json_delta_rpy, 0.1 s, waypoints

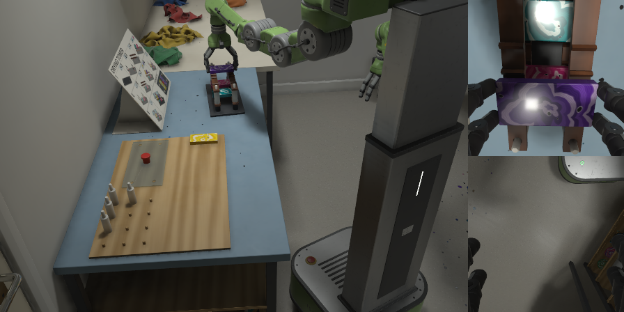R 338 -311 22, 0 0 -100, 0 100 0, 126, tips 18 -74 147, 18 74 147, -18 74 147, -18 -74 147. L 703 225 130, -2 0 -100, 36 93 -1, 96, tips 18 56 147, 18 -56 147, -18 -56 147, -18 56 147. Base. Camera -830 936 887, 73 -35 -58, -47 -88 -5

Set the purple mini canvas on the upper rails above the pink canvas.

{"right": {"position": {"x": 0.0, "y": 0.3, "z": 0.1}, "rotation": {"roll": 0.0, "pitch": -0.1, "yaw": 0.0}}, "left": {"position": {"x": 0.3, "y": 0.0, "z": -4.7}, "rotation": {"roll": 0.0, "pitch": -0.1, "yaw": 0.0}, "grip": 0.64, "thumb": {"thumb_x": 0.0, "thumb_y": -5.8, "thumb_z": 0.6}, "index": {"index_x": 0.0, "index_y": 10.0, "index_z": 1.0}, "middle": {"middle_x": 0.0, "middle_y": 9.8, "middle_z": 1.0}, "ring": {"ring_x": 0.0, "ring_y": -11.6, "ring_z": 0.8}}, "base": {"forward": -0.1, "left": -0.1, "turn_left": 0.0}}
